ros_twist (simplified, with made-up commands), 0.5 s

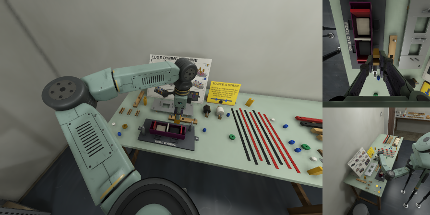R 611 -157 119, 0 -1 -100, 94 -35 0, 15. Base. Camera 237 -12 552, 71 -11 -70, -15 -99 0

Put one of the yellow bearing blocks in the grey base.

twist: {linear: {x: 0.008, y: -0.001, z: -0.034}, angular: {x: -0.01, y: 0.16, z: 0.00}}
gripper: {position: 0.000}
cmd_vel: {linear: {x: 0.000, y: 0.000}, angular: {z: 0.000}}
